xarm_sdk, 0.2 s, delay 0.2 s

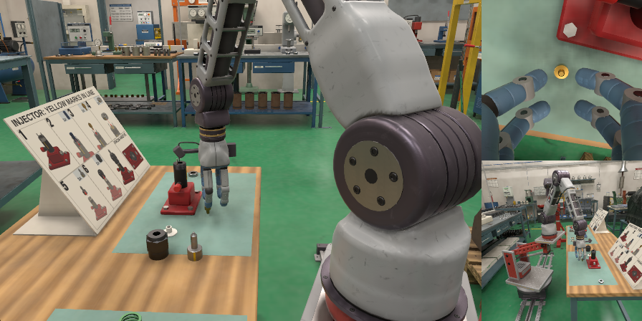R 691 -279 42, 1 0 -100, 57 -82 1, 26, tips 18 -21 146, 18 21 147, -18 21 146, -18 -21 147. Base. Camera 314 439 432, 37 -86 -34, -92 -39 -1
arm.set_servo_cartesian([690.5, -279.4, 42.1, 179.7, -0.3, 34.4])
arm.set_gripper_position(177)
arm.move_thumb(18.4, -21.0, 146.3)
arm.move_index(18.4, 21.3, 146.5)
arm.move_middle(-18.4, 20.7, 146.5)
arm.move_ring(-18.4, -20.6, 146.5)
base.move(0.0, 0.0, 0.0)

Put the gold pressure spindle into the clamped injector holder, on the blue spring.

arm.set_servo_cartesian([690.3, -279.8, 23.6, 179.6, -0.3, 34.4])
arm.set_gripper_position(175)
arm.move_thumb(18.4, -20.9, 146.3)
arm.move_index(18.4, 21.1, 146.2)
arm.move_middle(-18.4, 21.0, 146.6)
arm.move_ring(-18.4, -20.9, 146.6)
base.move(0.1, -0.2, 0.0)
